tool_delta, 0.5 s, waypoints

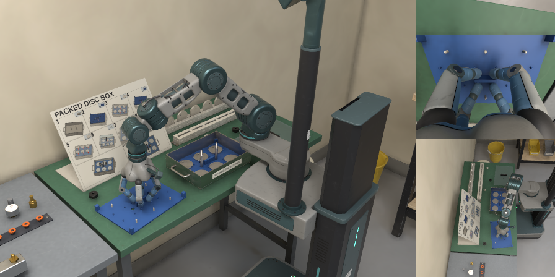R -224 993 1283, 0 100 -1, -100 0 -8, 31, tips 0 -25 157, 25 0 157, 0 25 157, -24 0 157. Base. Camera 1022, 0 51 86, 100 0 0

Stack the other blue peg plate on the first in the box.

R500500504500500500496t500502500i497500500m500498500r502500500 B500500500
